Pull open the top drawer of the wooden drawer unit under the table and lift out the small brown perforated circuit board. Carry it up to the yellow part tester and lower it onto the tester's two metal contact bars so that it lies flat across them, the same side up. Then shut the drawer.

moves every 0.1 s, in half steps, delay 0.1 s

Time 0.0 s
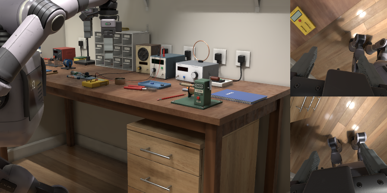C513 R467537584501600499506499400094e428499527 L436526681501600500505500400094e368498677

hold
L498512490497502497500
L496530478494504495500e484530531
L492552464489504491500e475550547
L492570451486506485500
L495582442483510483500
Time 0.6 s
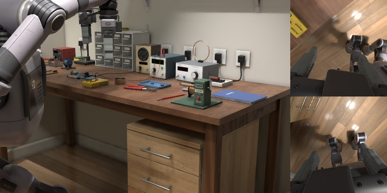C513 R467537585501600499506499400094e428499526 L434535676506600494503494400094e364504683

L499588441480510483500
L506592439479510482500
L511592438479510482460e488576538
L517592441479510482460e493568529
L523590440480512480460e497556521
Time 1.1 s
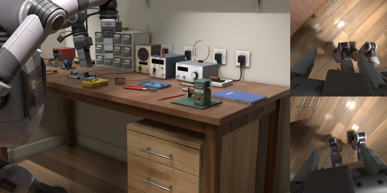C513 R467537584501600499506499400094e428499526 L436560659522594475491476403094e358524695

L529588443480512480500
L535588448479510482464
L538582456488510484500
L539574465503510484500
L538570475517510486500
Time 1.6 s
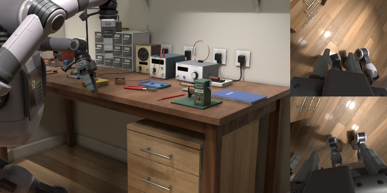C513 R467537584501600499506499400094e428499526 L445584645534585459476466409040e361536700

L539564483529508488500
L540560487535508488500
L545556491535506488500
L548554491535506488500
L550554491537506488500
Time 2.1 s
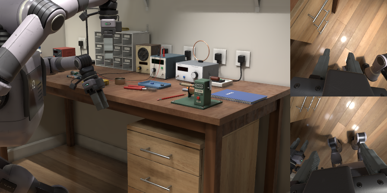C513 R467537585501600499506499400094e428499526 L456601640540589479466494406040e383563703

L552556489537506488500
L553556491536506489500
L553554493538506490500
L556554493538506490500
L556554493536508489500
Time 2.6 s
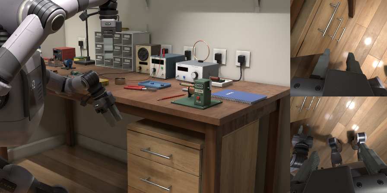C513 R467537584501600499506499400094e428499526 L470617636549587507461529413040e403586692

L555552495536508489500
L555552495538506490500
L555552495538506490500
L553552493536508489500
L553552493535508491500
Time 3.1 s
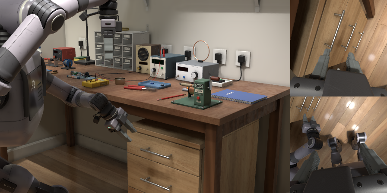C513 R467537584501600499506499400094e428499526 L485631634558575531459560431040e414595679

L551550497533506492500e532514457
L545544497531506492500e529510461
L535534499524504494500
L523524501517502496500
L511514502510502498500
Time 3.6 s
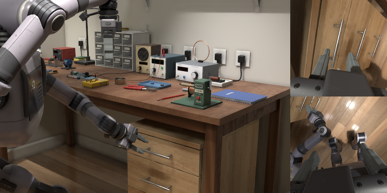C513 R467537584501600499506499400094e428499527 L497642631565561545460578452040e422600667

hold
hold
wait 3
L500502503
hold
hold
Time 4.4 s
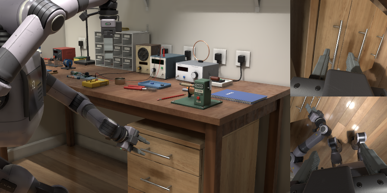C513 R467537584501600499506499400094e428499527 L498643632566559546461580454040e423600666

L502502501
L511512509
L521522521
L529528528
L533532532
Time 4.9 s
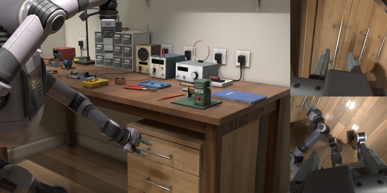C513 R467537584501600499506499400094e428499527 L501647635566559547461580454040e423600666

L535534533
L532532533
L527526526
L520518520
L511508509
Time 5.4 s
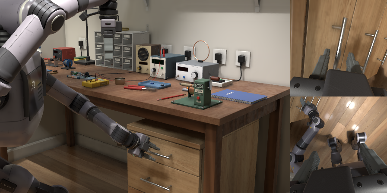C513 R467537584501600499506499400094e428499527 L510656644566559547461580454040e423600665

L503502503
L500500500
L499500502500500500460
hold
L502502501
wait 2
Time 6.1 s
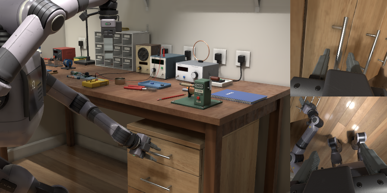C513 R467537584501600499506499400094e428499527 L510656645566559546461580454034e423600665

L498500499500500500500
hold
hold
L495500493
L486500483
L474500469
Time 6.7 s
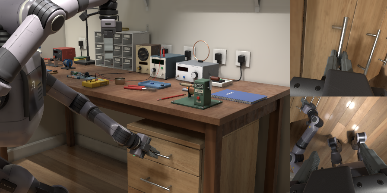C513 R467537584501600499506499400094e428499527 L510656645566559547460580455012e423600665

L462500456
L451500444
L445500436
L442500433
L442500433
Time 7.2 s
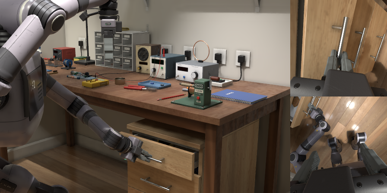C513 R467537584501600499506499400094e428499527 L500656633566559547460580456012e421604662

L440500432497500500500
L440500432
L442500433
L443500434
L448500441
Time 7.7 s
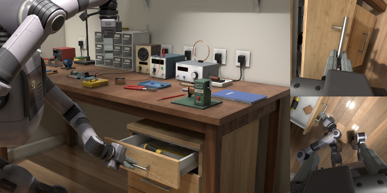C513 R467537584501600499506499400094e428499527 L484656615566559547460580456012e419611654

L457500449500500500500
L468500461
L477500472
L486500483
hold
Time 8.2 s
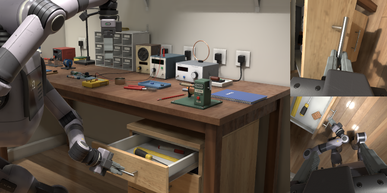C513 R467537585501600499506499400094e428499527 L473656602566558547460581457012e417615644

hold
hold
L503500500500500500528
hold
hold
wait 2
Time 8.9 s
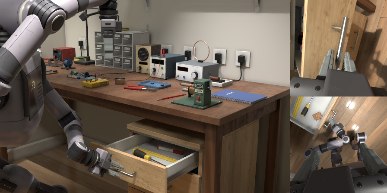C513 R467537584501600499506499400094e428499527 L472656601566558547460581456038e417616644

hold
L493494496
L478480486
L473468479493500502500
L482466481485500505500
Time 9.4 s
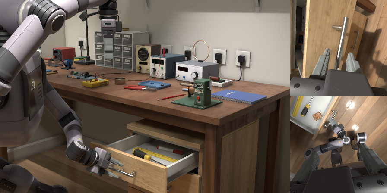C513 R467537584501600499506499400094e428499527 L470654600566558547460581456040e417616643

L495468485478498507500
L506468490471498509500
L512468492465498509500
L514470493465498509500
L514472496465498509500e500494524
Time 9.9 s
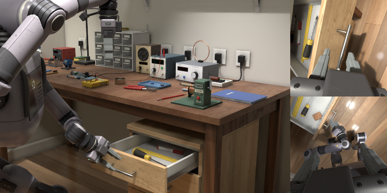C513 R467537584501600499506499400094e428499527 L469645596561572532456565438040e416615646

L514474499464498511500
L514474499464498511500
L511476499465498509500
L511476502465500509500
L510478506465500509500
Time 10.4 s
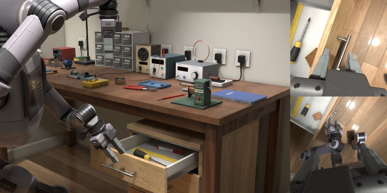C513 R467537584501600499506499400094e428499527 L473637595553585506453536419040e415615652

L509480508465498509540
L509482508465498512540
L509484514471494512540
L510486522480484511540
L510490528489476512537
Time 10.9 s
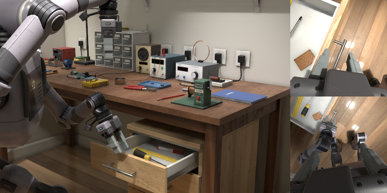C513 R467537584501600499506499400094e428499527 L476632598544587479455501411070e410614659

L509492535498470514500
L508494539501466514500
L507496541502466513500
L506500545504466514500
L505504549502466515500
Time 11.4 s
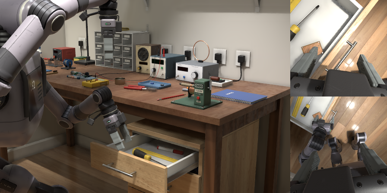C513 R467537584501600499506499400094e428499527 L478630607538592488480495402092e412614657

L503506551502466515500
L502506552504466514500
L502506549502468513500e508490509
L503506545502470513500e510482519
L503504537502476510500e510480522
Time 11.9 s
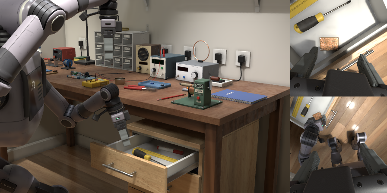C513 R467537584501600499506499400094e428499527 L479631621526596501513497401092e414613658

L502504525502484507500e507484519
L500502516500490506500e504490511
Le502496504
L500500500
hold
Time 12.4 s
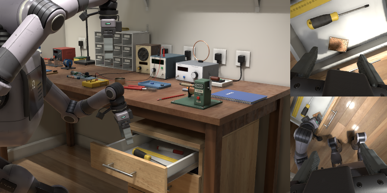C513 R467537584501600499506499400094e428499526 L479632627520598505527500404092e416609662

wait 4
L500500497
hold
hold
hold
L507516501499500504500e505494507
L516536503498500509500e509488511
